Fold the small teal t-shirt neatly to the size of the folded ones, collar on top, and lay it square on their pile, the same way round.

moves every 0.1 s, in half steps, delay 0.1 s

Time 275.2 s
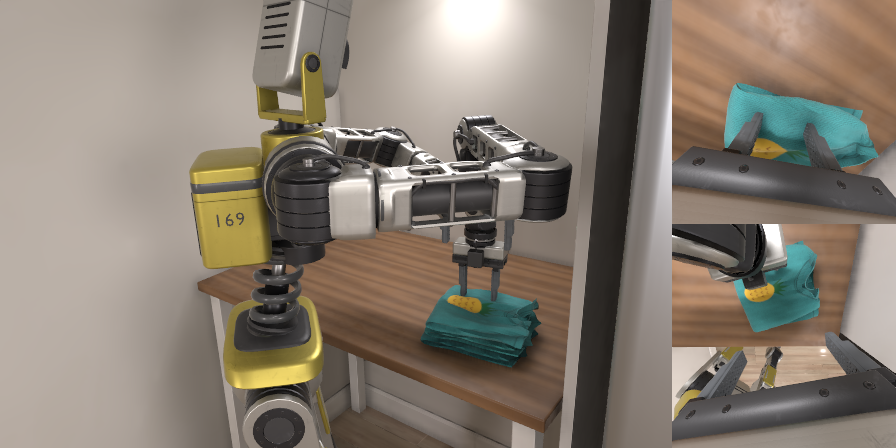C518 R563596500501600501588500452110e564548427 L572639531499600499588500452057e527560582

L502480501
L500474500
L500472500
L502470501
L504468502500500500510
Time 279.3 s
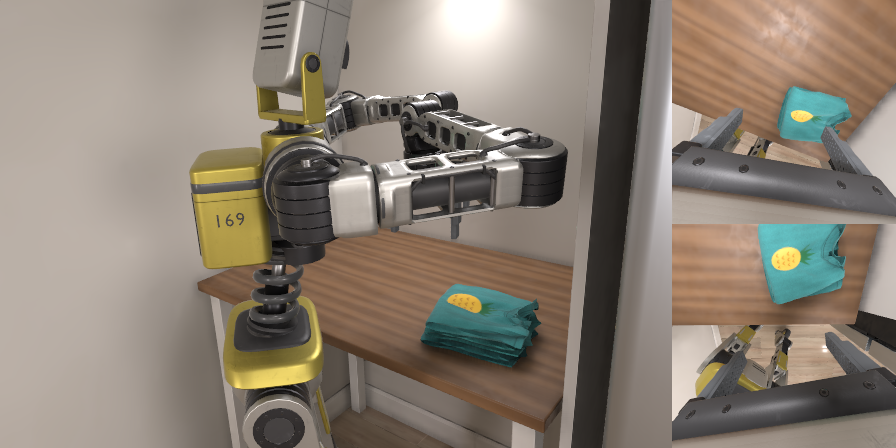C518 R535587497501600501588500452110e563543431 L552587548500600500588500452109e501540599

L496498503
hold
L500500500
hold
hold
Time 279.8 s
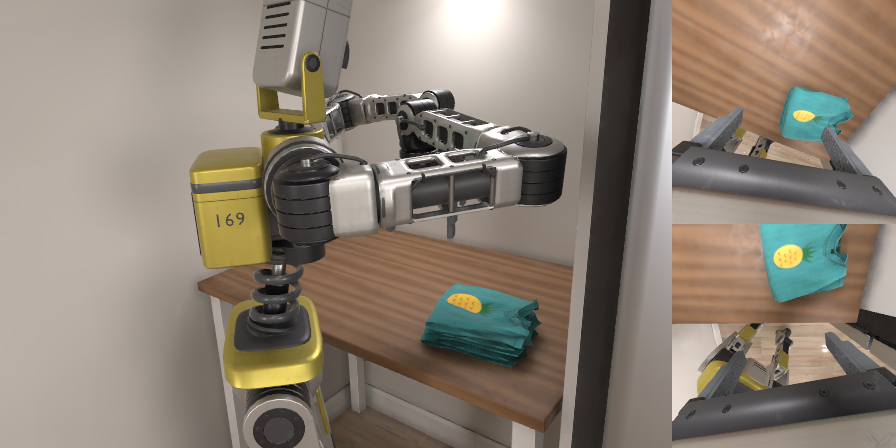C518 R535587497501600501588500452110e563543431 L551587548500600500588500452109e501540599

hold
hold
hold
hold
hold
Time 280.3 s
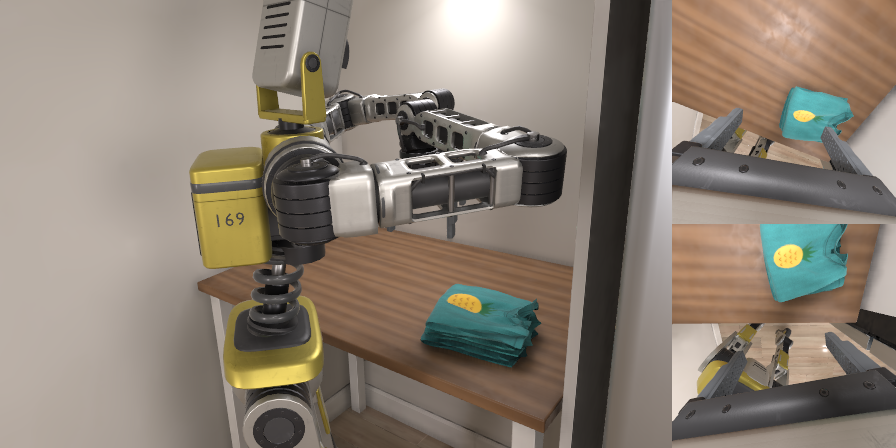C518 R535587497501600501588500452110e563543431 L552587548500600500588500452109e501540599

done
